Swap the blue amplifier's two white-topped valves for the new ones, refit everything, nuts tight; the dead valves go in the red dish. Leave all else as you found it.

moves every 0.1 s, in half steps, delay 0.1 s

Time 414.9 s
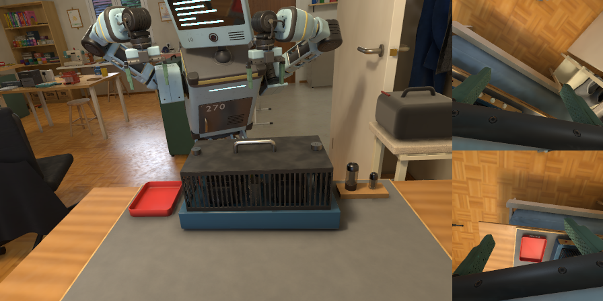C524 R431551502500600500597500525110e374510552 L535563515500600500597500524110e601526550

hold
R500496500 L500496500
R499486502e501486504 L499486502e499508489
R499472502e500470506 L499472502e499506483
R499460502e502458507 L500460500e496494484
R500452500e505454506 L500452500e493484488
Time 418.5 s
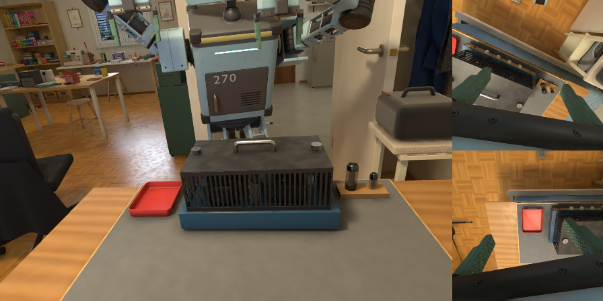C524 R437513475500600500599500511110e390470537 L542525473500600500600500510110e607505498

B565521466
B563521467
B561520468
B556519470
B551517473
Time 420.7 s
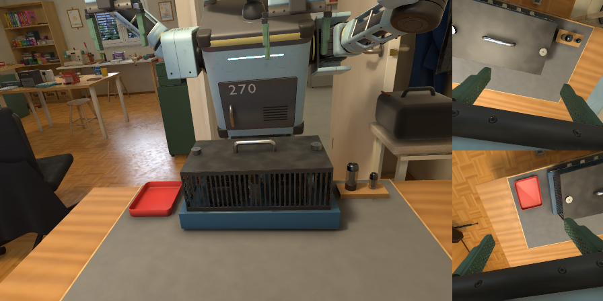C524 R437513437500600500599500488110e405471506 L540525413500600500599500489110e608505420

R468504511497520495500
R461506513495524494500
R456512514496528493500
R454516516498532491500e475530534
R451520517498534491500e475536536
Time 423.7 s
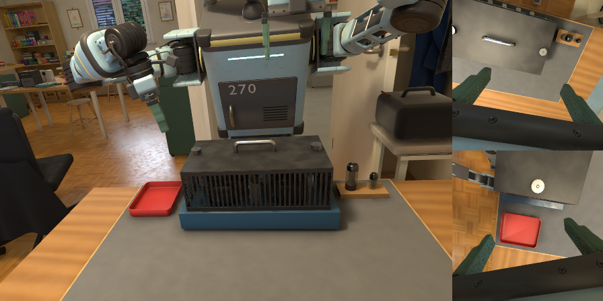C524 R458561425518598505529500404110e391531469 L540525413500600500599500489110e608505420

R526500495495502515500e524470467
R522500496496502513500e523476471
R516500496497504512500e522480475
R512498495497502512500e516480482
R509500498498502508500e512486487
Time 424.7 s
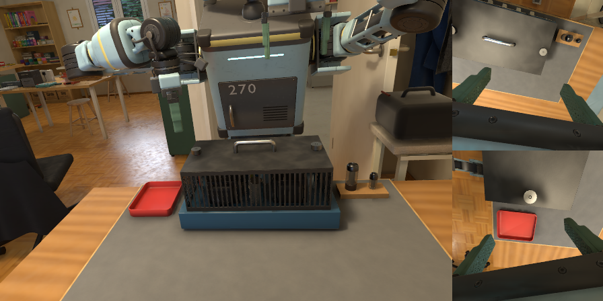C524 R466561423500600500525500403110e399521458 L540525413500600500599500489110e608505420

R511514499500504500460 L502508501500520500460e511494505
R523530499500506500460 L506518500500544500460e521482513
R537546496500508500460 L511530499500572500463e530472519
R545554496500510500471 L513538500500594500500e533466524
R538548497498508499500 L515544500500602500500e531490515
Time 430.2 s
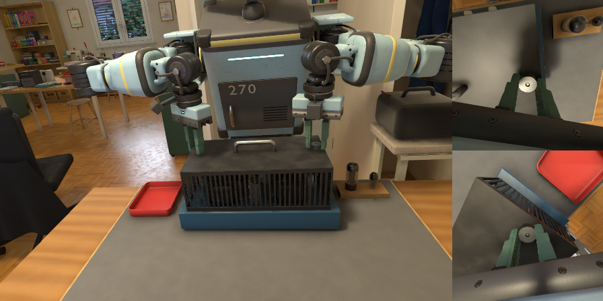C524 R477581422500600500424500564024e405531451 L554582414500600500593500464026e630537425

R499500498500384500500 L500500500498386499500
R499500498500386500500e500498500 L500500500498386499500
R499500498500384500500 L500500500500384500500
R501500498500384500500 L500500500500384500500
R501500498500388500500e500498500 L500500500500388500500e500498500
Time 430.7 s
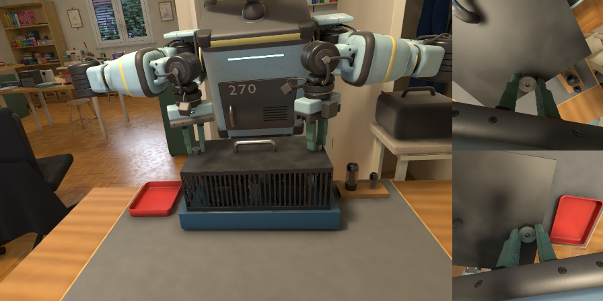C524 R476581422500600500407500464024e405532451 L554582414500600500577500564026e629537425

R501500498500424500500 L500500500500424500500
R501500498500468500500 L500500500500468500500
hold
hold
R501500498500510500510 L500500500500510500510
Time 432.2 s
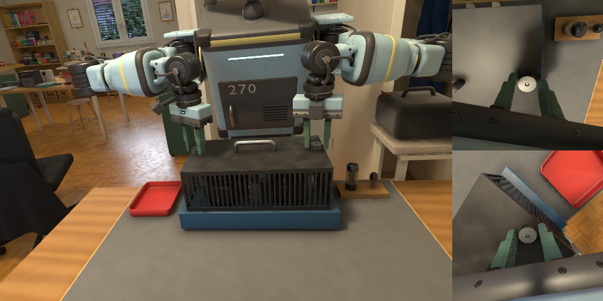C524 R476581422500600499432500573034e405531451 L554582414500600500588500452034e630536425

R500500500502618501500 L500500500502620501500
R500498500500620500500 L500500500500620500500e500494500
R500500500500620500500 L500502500500620500500
R500500500500620500500e500496500 L500500500500618500500
R500502500500620500500 L500500500500620500500
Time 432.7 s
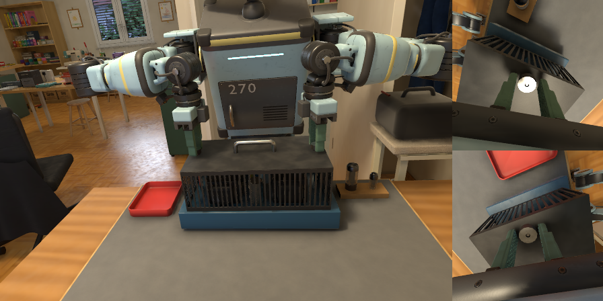C524 R476581422500600500535500594034e405531451 L554582414500600500497500400034e630536425

R500500500500618500500 L500500500500620500500
R500500500500618500500e500498500 L500500500500620500500e501496498
R500500500500618500500 L500500500500618500500
R500500500500620500500 L500500500500618500500
R500500500500620500500e500496500 L500500500500620500500
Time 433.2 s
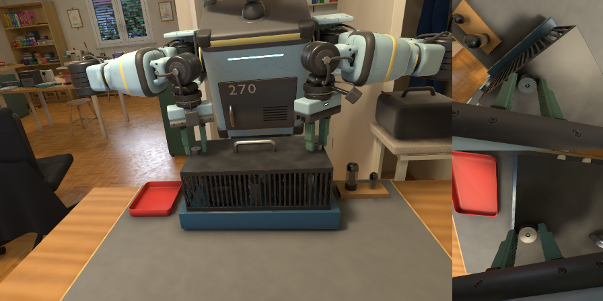C524 R476581422500600500599500512034e405531451 L554582414500600500409500457034e630536425

R500500500500620500500 L500500500500620500500
R500500500500620500500 L500500500500620500500e500494500
R500500500501620498500 L500500500500618500500
R500500500501618498500e499496502 L500500500500618500500
R500500500500610500500 L500500500500612500500
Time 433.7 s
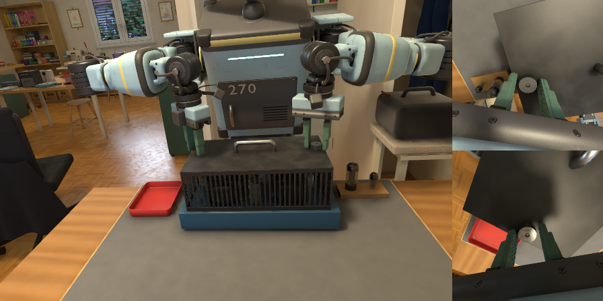C524 R476581422500600500555500416034e405531451 L554582414500600500421500562034e630535425

R500500500500570500500 L500500500500570500500
R502500501500526500500 L500500500500526500500
R500500500
R500500500500500500500
R500500500500492500466 L500500500502492501466
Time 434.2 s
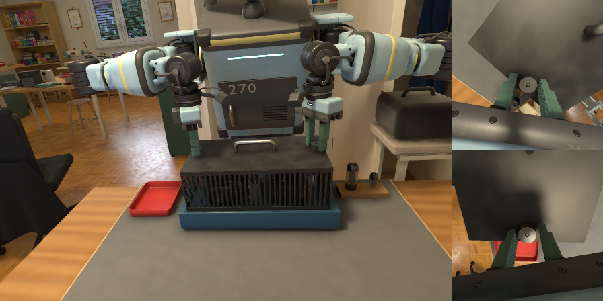C524 R476581422500600500515500401034e405530451 L554582414500600500454500589034e630535425

R500500500500452500500 L500500500500452500500
R500500500500410500500 L500500500500410500500e500496500
R500500500500390500500 L501500498500388500500
R500500500500384500500e502496499 L501500498500384500500
R500500500500384500500 L501500498500384500500
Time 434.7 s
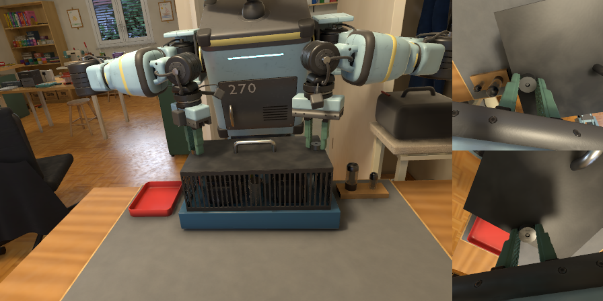C524 R476581422500600500572500431025e405531451 L554582414500600500409500542026e630535425

R500500500500384500500 L501500498500384500500
R500500500500386500500 L501500498500386500500e500498500
R500500500500384500500 L501500498500384500500
R500500500500384500500e502496499 L501500498498384499500
R500500500500384500500 L501500498498384499500
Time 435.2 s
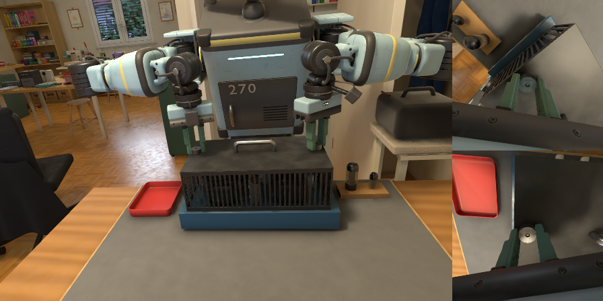C524 R476581422500600500595500530025e405531451 L554582414499600500419500441026e630536425

R500500500500384500500 L501500498500384500500e500498500
R500500500500384500500 L501500498500384500500
R500500500500384500500 L501500498500384500500
R500500500500384500500e498498501 L501500498500384500500
R500500500500384500500 L501500498500384500500
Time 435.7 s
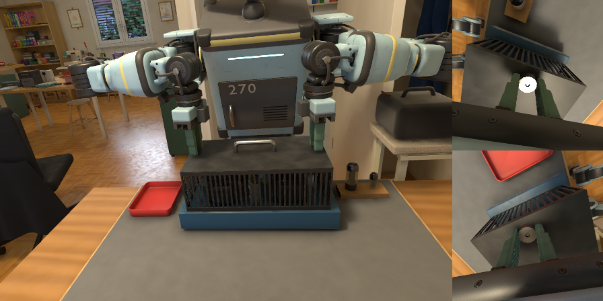C524 R477581422500600500520500598025e405532451 L554582414500600500512500401026e630536425

R500500500500384500500 L501500498500384500500e498496499
R500500500500384500500 L501500498500384500500
R500500500500384500500e498498501 L501500498500384500500
R500500500500384500500 L501500498500384500500
R500500500500384500500 L501500498500382500500e498498499
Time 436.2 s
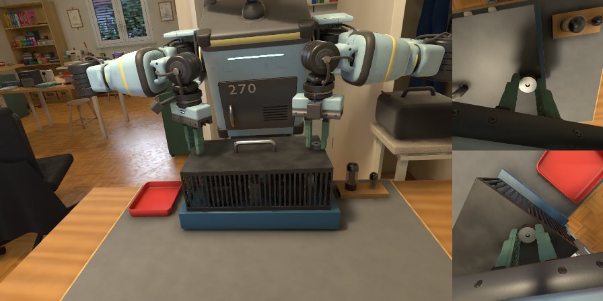C524 R477581422500600500423500564025e405531451 L554582415500600500593500463026e630536425

R500500500500386500500 L501500498500384500500
R500500500500384500500 L501500498500384500500
R500500500500384500500e498498501 L501500498500386500500
R500500500500384500500 L501500498498384499500e498496499
R500500500500388500500 L501500498498386499500
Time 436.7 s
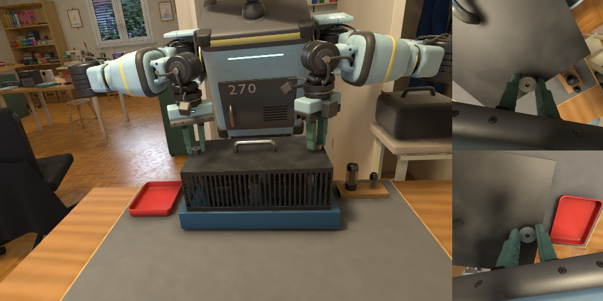C524 R476581422500600500407500464025e405532451 L554582415500600500577500564026e629537425

R500500500500422500500 L501500498500422500500
R500500500500468500500 L501500498500468500500
hold
hold
R500500500500510500510 L501500498500510500510
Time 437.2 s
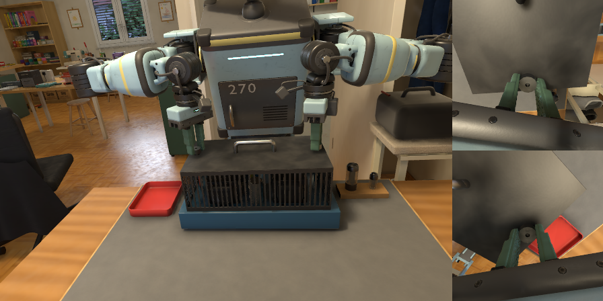C524 R476581422500600500432500427025e405532451 L554582414500600500541500591026e629537425

R500500500500524500509 L501500498500526500509
R500500500500562500500 L501500498500562500500
R500500500500598500500e500496500 L500500500500600500500e501494498
R500500500500614500500 L499500502500616500500
R500500500500620500500 L500500500500620500500
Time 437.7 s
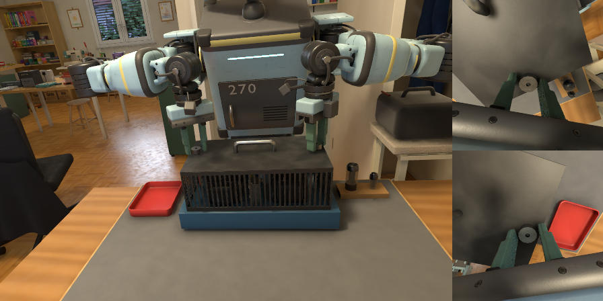C524 R476581422500600500408500461034e405532451 L554582414500600500575500566035e629536425

R501500498500620500500e500496500 L500500500500618500500
R501500498500620500500 L500500500500618500500
R500500500500620500500 L500500500500620500500
R500500500500620500500e500498500 L500500500500620500500e500494500
R500500500500618500500 L500500500500620500500
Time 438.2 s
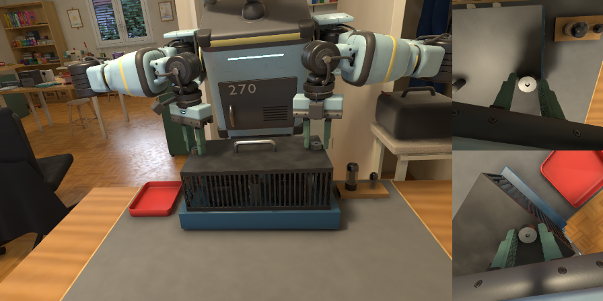C524 R477581422500600500432500573034e405532451 L554582414500600500588500453035e630537425

R500500500500620500500 L500500500500620500500
R500500500500620500500e500498500 L500502500501620498500
R500500500500620500500 L500500500500620500500
R500500500500618500500 L500500500500620500500
R500500500502618501500e500496500 L500500500500618500500e501494498
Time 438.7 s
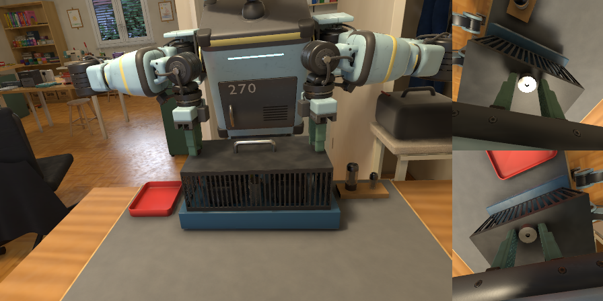C524 R476581422500600500535501594034e405531451 L554582414500600500497500400035e630536425

R500500500501620498500 L500498500500618500500
R500500500500620500500 L500500500500620500500
R499500502500620500500e500496500 L500500500500620500500
R500500500500620500500 L500500500500620500500e500496500
R500500500500620500500 L500500500500620500500
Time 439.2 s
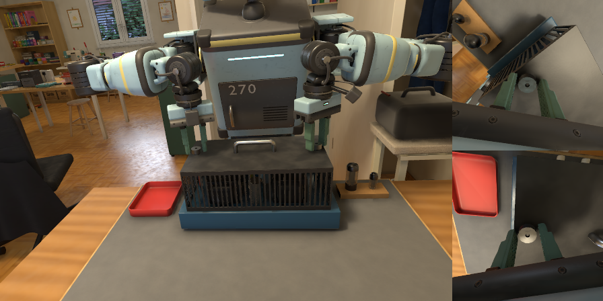C524 R476581422500600500599500511034e405531451 L554582414500600500410500457035e629536425

R500500500500620500500 L500500500500620500500
R500500500501618498500 L500502500500618500500
R500500500501620498500e499496502 L500500500500620500500e500494500
R500500500500620500500 L500500500500620500500
R500500500500612500500 L500498500500612500500
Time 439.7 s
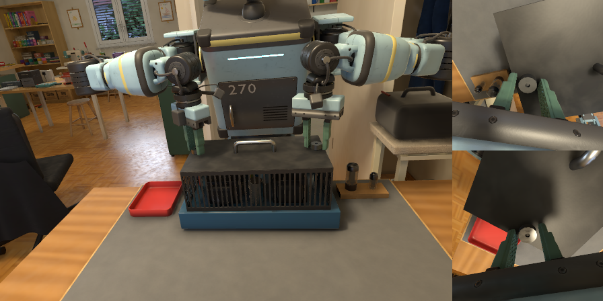C524 R476581422500600500555500416034e405530451 L554582414500600500421500562035e629535425

R500500500500570500500 L502500501500572500500
R500500500500526500500 L500500500
R500500500
hold
R500500500500492500466 L500500500500492500466
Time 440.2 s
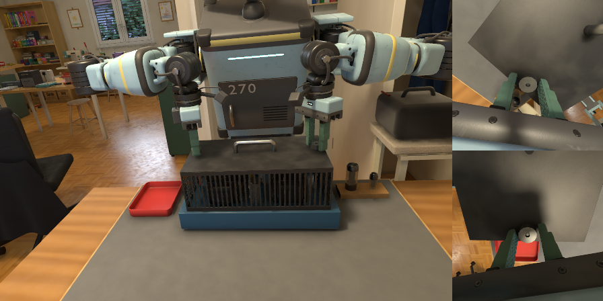C524 R476581422500600500515500401034e405530451 L554582414500600500454500589035e630535425

R500500500500452500500 L500500500500452500500
R500500500500410500500e500496500 L500500500500410500500e500496500
R500500500500388500500 L501500498500390500500
R500500500500384500500 L501500498500386500500
R500500500500384500500 L501500498500384500500
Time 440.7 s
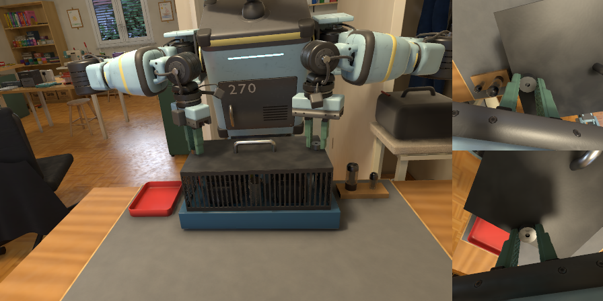C524 R476581422500600500564500424026e405530451 L554581415500600500415500552024e630535425

R500500500500386500500e500498500 L501500498500384500500e500498500
R500500500500384500500 L501500498500382500500
R500500500500384500500 L501500498500384500500
R500500500500384500500e500500500 L501500498500386500500
R500500500500384500500 L501500498498386499500
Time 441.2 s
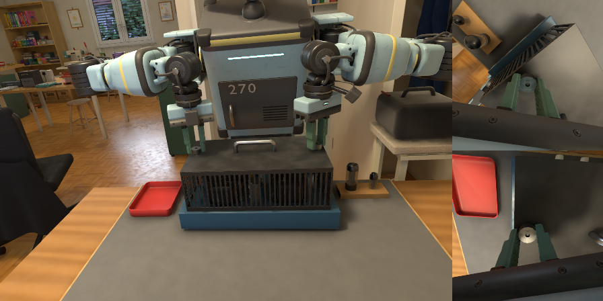C524 R476581422500600500595500530026e405531451 L554581415500600500419500441024e629536425

R500500500500386500500 L501500498498384499500e498496499
R500500500500384500500 L501500498500382500500
R500500500500384500500e496498501 L501500498500384500500
R500500500500384500500 L501500498498384499500e501496498
R500500500500384500500 L501500498498384499500
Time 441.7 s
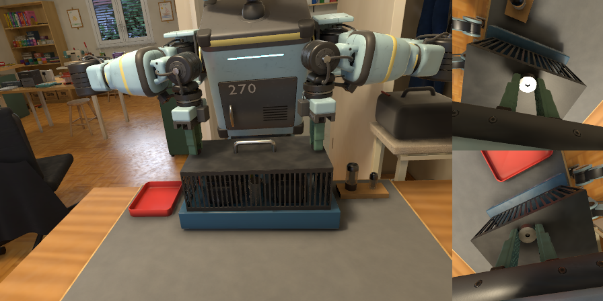C524 R476581422499600500520500598026e405531451 L554581414500600500512500401024e630536425

R500500500500382500500 L501500498500384500500
R500500500500384500500e499500502 L501500498500384500500
R500500500501386498500 L501500498498384499500
R500500500501384498500 L501500498500384500500
R500500500500384500500 L501500498500384500500
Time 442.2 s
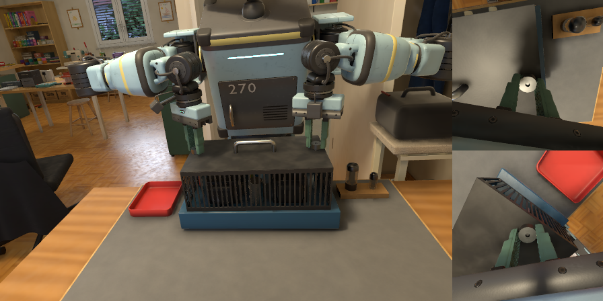C524 R476581422500600500424500565026e405531451 L554581414499600500593500463024e630536425

R500500500500384500500e498498499 L501500498499384498500e499498498
R500500500500384500500 L501500498501384498500
R500500500500384500500 L501500498500384500500
R500500500500384500500e498498501 L501500498498384499500e500498500
R500500500501388498500 L501500498498388499500
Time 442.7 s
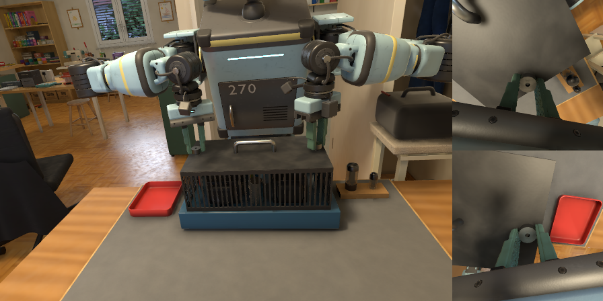C524 R476581422500600500407500465026e405532451 L554581414500600500577500563024e629537425

R500500500501422498500 L501500498500422500500
R500500500500468500500 L501500498500468500500
hold
hold
R500500500500508500510 L501500498500508500510
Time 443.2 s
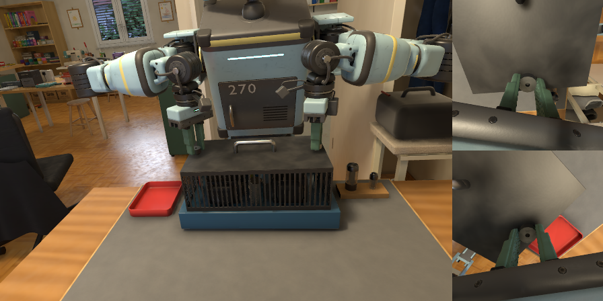C524 R476581422500600500432500427026e405532451 L554581414500600500541500591024e630537425

R500500500500524500508 L501500498500524500500
R500500500500562500500 L500500500500562500500
R500500500500598500500e499496502 L499500502500600500500e499494498
R500500500500614500500 L499500502500616500500
R500500500500620500500 L500500500500620500500
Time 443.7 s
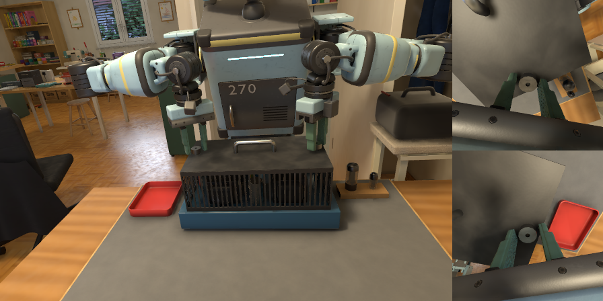C524 R476581422500600500404500472034e405532451 L554581414500600500582500557034e630536425

R500500500500620500500e498496501 L500500500500620500500
R500500500500620500500 L500500500500618500500
R500500500500620500500 L500500500500620500500e500494500
R500500500500618500500 L500500500500618500500
R501500498500620500500 L500500500500620500500
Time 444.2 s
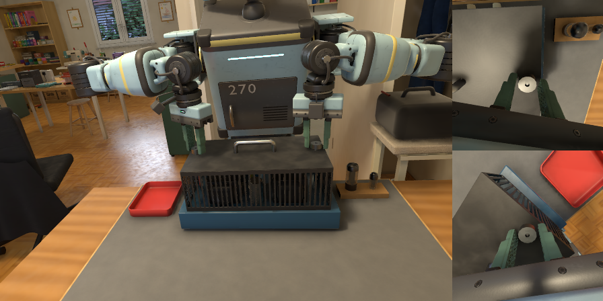C524 R476581422500600500432500573034e405531451 L554581414500600500588500452034e630536425

R500500500500620500500e500496500 L500502500500620500500
R500500500500620500500 L500500500500620500500
R500500500500620500500 L500500500500620500500e500494500
R500500500500620500500 L500500500500620500500
R500500500500620500500e500494500 L500500500500620500500
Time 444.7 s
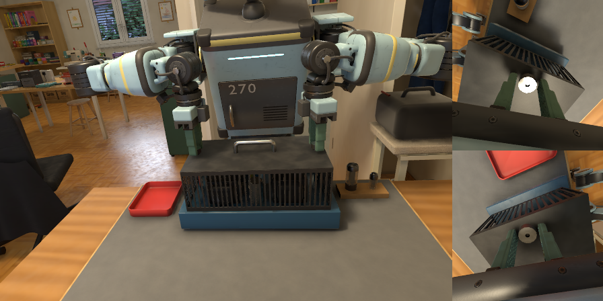C524 R477581422500600500535500594034e405531451 L554581414500600500497500400034e630536425

R500500500500618500500 L500500500500620500500
R500500500501618498500 L500500500500618500500
R500500500501620498500e498496501 L500500500500620500500
R498500499502620501500 L500500500500620500500e498494499
R500500500502620501500 L500500500500618500500
